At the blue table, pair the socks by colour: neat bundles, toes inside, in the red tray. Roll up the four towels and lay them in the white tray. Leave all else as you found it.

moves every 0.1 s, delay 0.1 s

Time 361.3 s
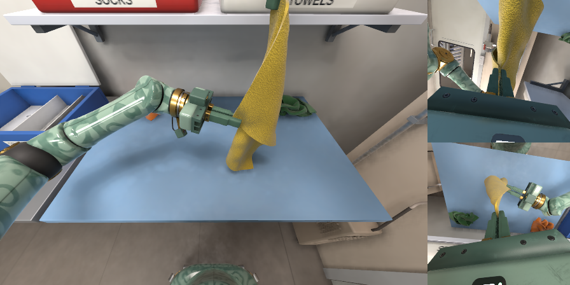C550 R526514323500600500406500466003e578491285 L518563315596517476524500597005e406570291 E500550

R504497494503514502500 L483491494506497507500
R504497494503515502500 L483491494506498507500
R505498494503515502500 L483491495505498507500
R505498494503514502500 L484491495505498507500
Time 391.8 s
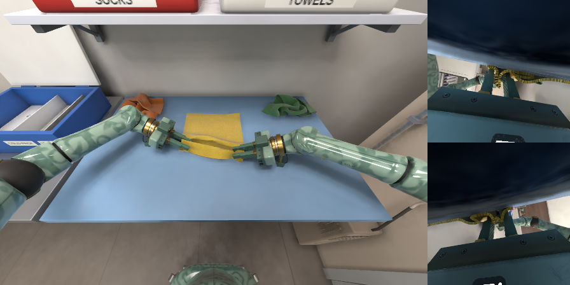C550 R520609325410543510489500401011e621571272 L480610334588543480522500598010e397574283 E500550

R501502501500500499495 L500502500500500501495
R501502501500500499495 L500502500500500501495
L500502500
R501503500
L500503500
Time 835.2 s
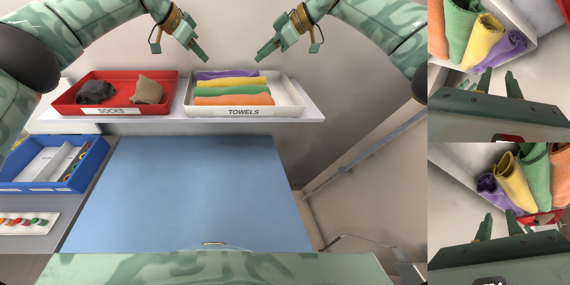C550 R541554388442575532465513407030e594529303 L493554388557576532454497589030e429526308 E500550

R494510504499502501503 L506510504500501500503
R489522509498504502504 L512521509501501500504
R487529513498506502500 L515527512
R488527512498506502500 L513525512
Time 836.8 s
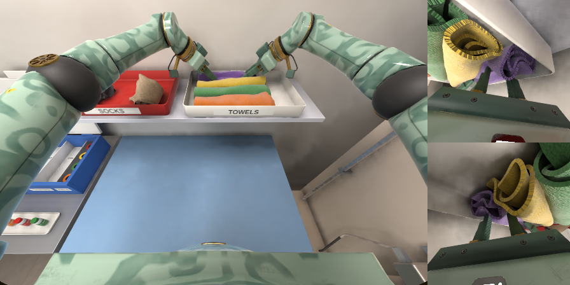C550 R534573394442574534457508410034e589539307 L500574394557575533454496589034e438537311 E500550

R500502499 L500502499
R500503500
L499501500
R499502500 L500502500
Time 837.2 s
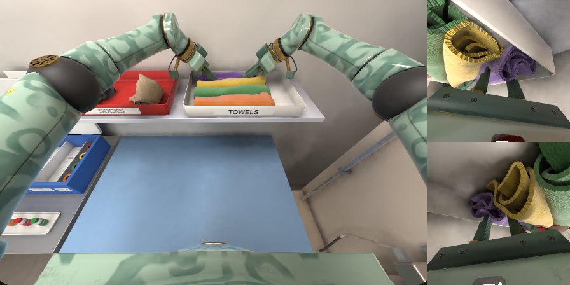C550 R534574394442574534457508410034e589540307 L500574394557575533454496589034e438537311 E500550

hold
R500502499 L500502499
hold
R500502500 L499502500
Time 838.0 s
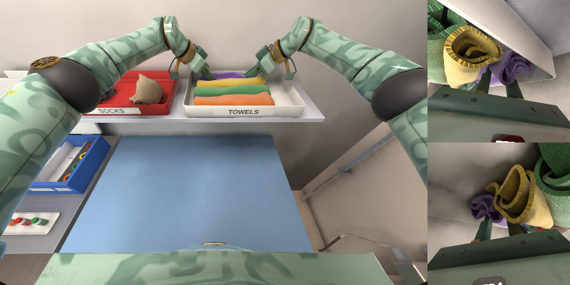C550 R534575394442574534457508410030e589540307 L500576394557575533454495589027e438538311 E500550

R500503500
L499501501500500500509
R500502500
R500502500 L500501500
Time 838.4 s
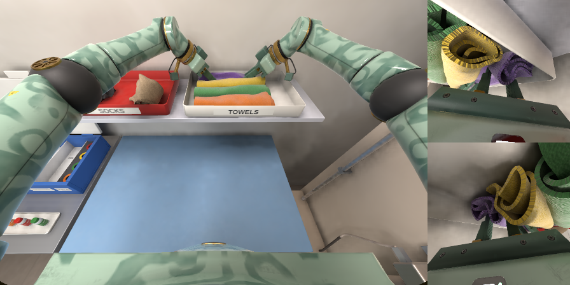C550 R534575394442574534457508410027e589541307 L500576394557575533454496589029e438538311 E500550

R500503500500500500497 L500502500500500500495
hold
L500502500
R500503500500500499500 L500503500
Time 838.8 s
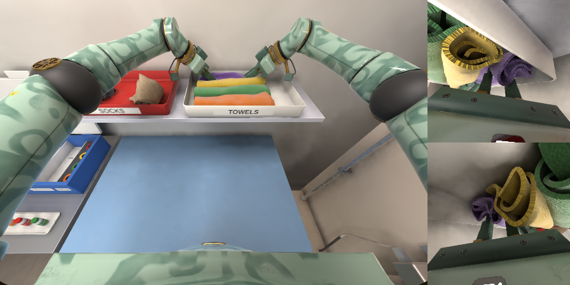C550 R534575394441573534457508410024e589541307 L500576394557575533454496589025e438538311 E500550

hold
R500503500
R500504500
L500503501
hold
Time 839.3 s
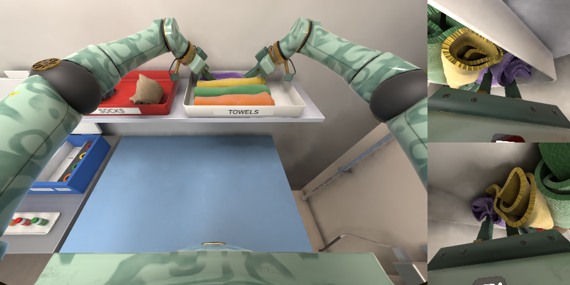C550 R534576394442574534457508410024e589541307 L500576394557575533454496589024e437539311 E500550

L500503500
L499503500500500501500
hold
hold
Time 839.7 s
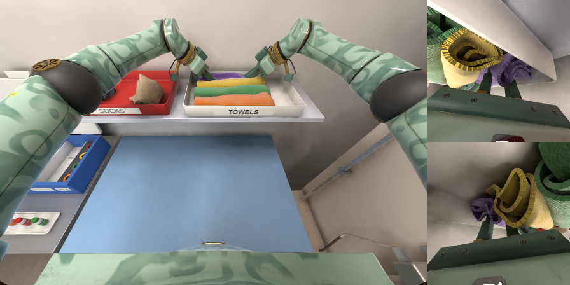C550 R534576394442574534457508410024e589541307 L500577394557575533454495589024e437539311 E500550

R501504500 L500504501
R501504500500500499495 L500503501500500500495
hold
L499503501
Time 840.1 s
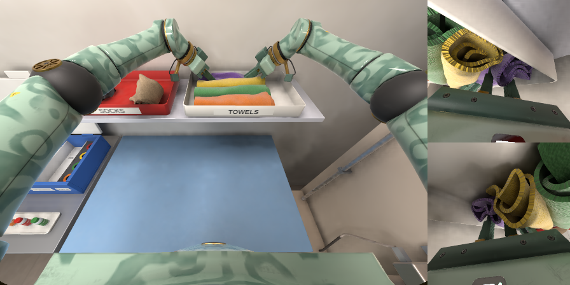C550 R534576394442574535457509410020e589541307 L501577394558575534454495589021e438539311 E500550

R500504501 L499504501499500501500
hold
R501504501
R501504501499500500494 L499503501500500501493
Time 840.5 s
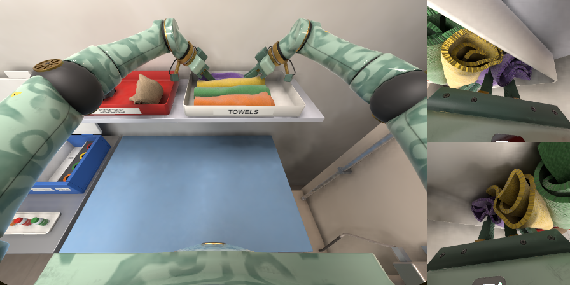C550 R534576394442574535457509410020e589541307 L501577394557575533454496589021e438539311 E500550

hold
hold
hold
R500504501500500499492 L499504501500500501492
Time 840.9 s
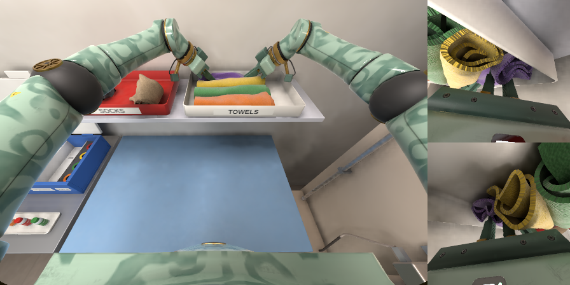C550 R534576394441573534457508410015e589541307 L501577394557575533455496589016e438539311 E500550

R500504500500500499492 L499504501500500501492
L499503502500500500495
R501505501 L499503502500499500495
L499504502500499501495
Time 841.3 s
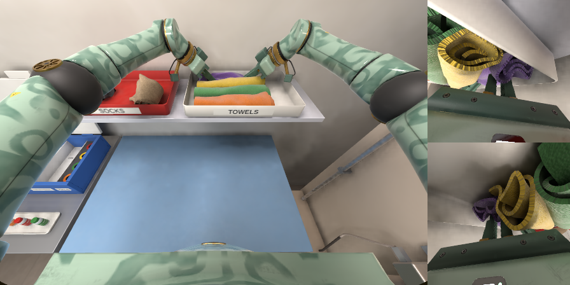C550 R534576394441573535457508410009e589541307 L501577394558575533455496589010e438539311 E500550

R501504501 L499504502500500501495
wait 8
L499503502
hold
L499504502
hold
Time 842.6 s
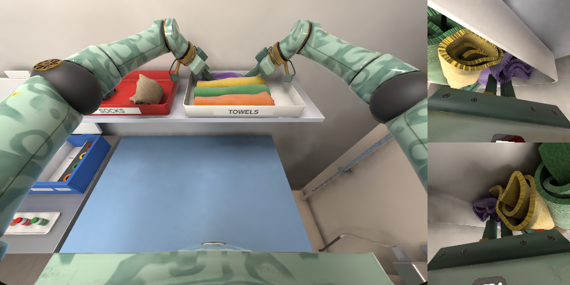C550 R534576394441573535457508410009e589541307 L501577394558575533455496589009e438539311 E500550

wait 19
R500505500
hold
R501504501
hold
hold
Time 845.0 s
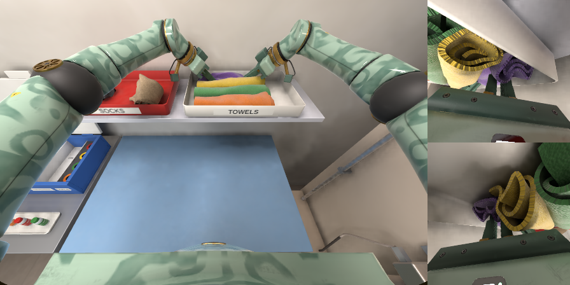C550 R534576394441573535457508410009e589541307 L501577394558575533455496589009e438539311 E500550

hold
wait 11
R500499501499501499500 L500496501
R499492502498502499500 L501488501500499501500
R499483500499501500500 L500480500501500500500
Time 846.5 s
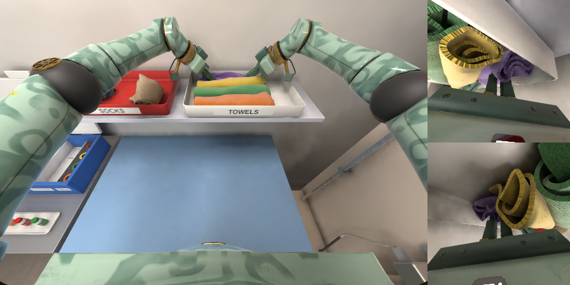C550 R534575394442574535457508410008e589541307 L501575394557575533455496589008e438538311 E500550

R499475497501500501500 L500473498501500498500
R500470496502499502500 L500471496501500497500
R500470496502499503500 L500470495502501497500
R500468496502499504500 L500468495502501496500
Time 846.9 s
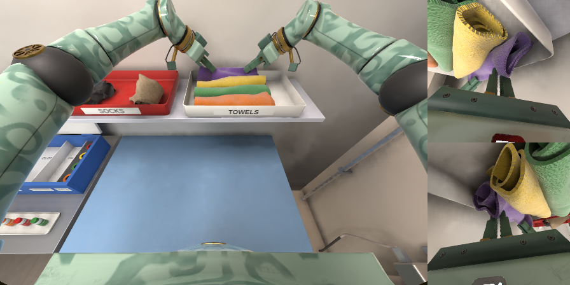C550 R534565393440572535457508410008e589537306 L501565393559573534454495589007e437534310 E500550

R500466495502499505500 L500465496502500496500
R500464494502499505500 L500465495503500495500
R500464494502500505500 L501464494503501495500
R499464495502500505500 L500464494502501495500
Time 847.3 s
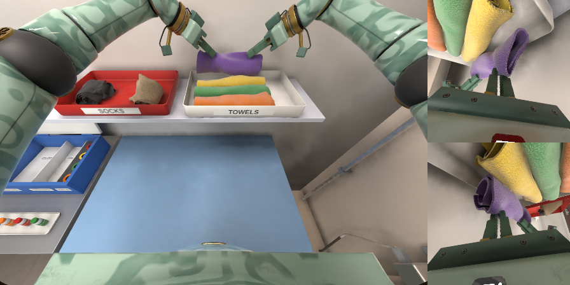C550 R534551391435567537457508410008e591532305 L501550392564567537455495589007e433528309 E500550

R499467495502499505500 L500467495502500495500
R500479497 L500480497
R500492499501500501500 L500492499
hold
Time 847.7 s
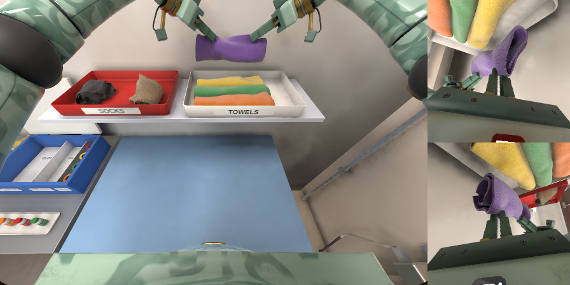C550 R534540390432563538457507410008e592527304 L501540390567563538454495589007e431524308 E500550

hold
hold
hold
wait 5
R499499496500500500496 L499499496
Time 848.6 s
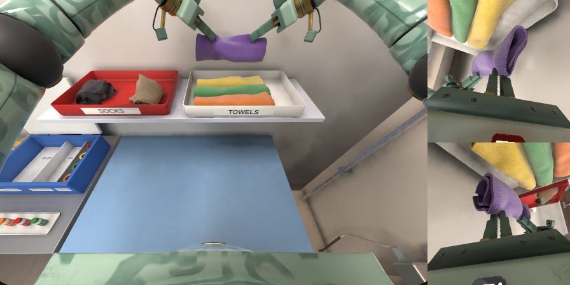C550 R534540390432562538457508410008e592527304 L501539390568563538455495589007e432524308 E500550

R494499481500498500500 L494500482500502500500
R489499466500497501500 L488500465501504500500
R485499456501496501500 L485500456500504500500
R484498454501496500500 L484499454500504500500
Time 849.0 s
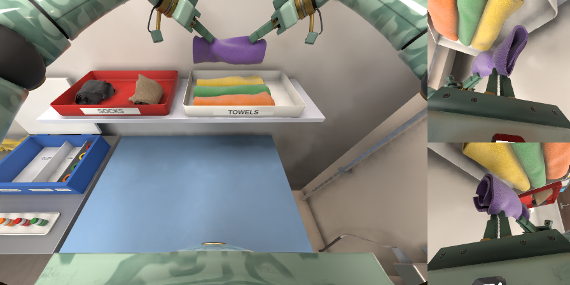C550 R531540383431562537459507409006e598529301 L499540383568563537457495590007e422524306 E500550

R485499456500496500500 L485500455500505500500
R486500457499495500500 L486501456499505500500
R485501456499495500500 L486501455499505500500
R485500455500495500500 L486500455499505500500
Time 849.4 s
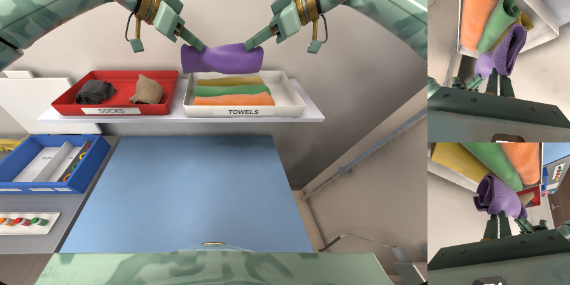C550 R525540365429562533463508407006e609530295 L493540365570563533462494592007e404526299 E500550

R485499455500495500500 L486500454500505500500
R486499459500496500500 L487500458500505500500
R491500474 L491500473
R497500490 L497500490499502500500
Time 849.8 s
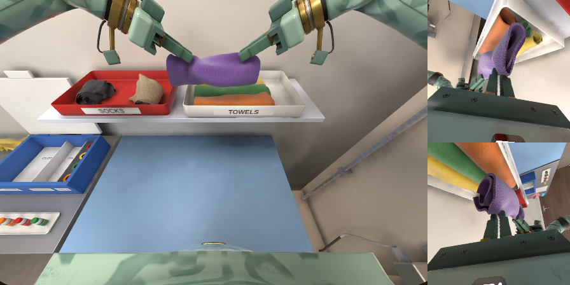C550 R520540349427562530468509406006e614530291 L488540349572563530466494594007e392527291 E500550

R500500499
hold
R500499499500499500500
R499499498
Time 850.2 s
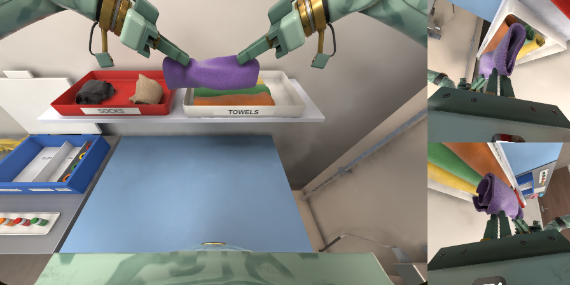C550 R518540345427562529469508405006e614530290 L486540344573563528468495595007e390528289 E500550

R499499499500499500500 L499499498
R500500500
hold
hold
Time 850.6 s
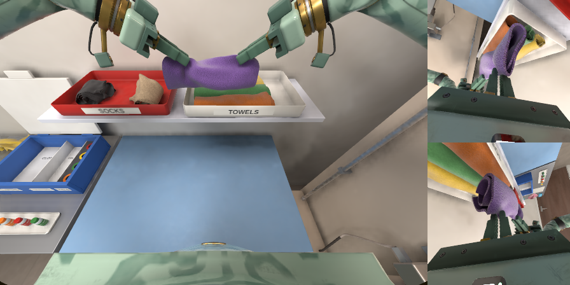C550 R518540345427562528470508405006e614530291 L486540344573563528468495595007e390528289 E500550

hold
B499501500
B494505500
L499500499 B486510500
B478516500
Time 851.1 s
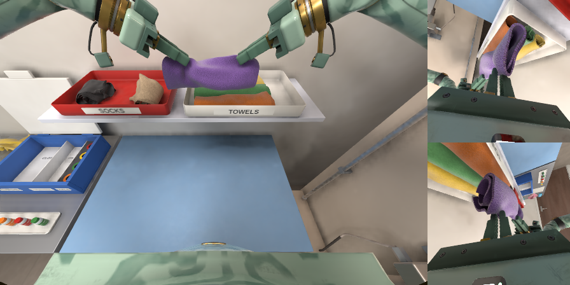C550 R518540345427562528470508405006e614530290 L486540344573563528468495595007e390528289 E500550

B471521500
B466525500
B463528500
B461530500
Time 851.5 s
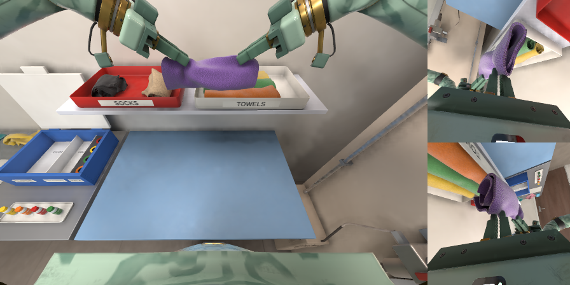C550 R518540345427562528470508405006e613530289 L486540344573563528469495595007e389528287 E500550

B461529500
B463527500
B467524500
B473520499
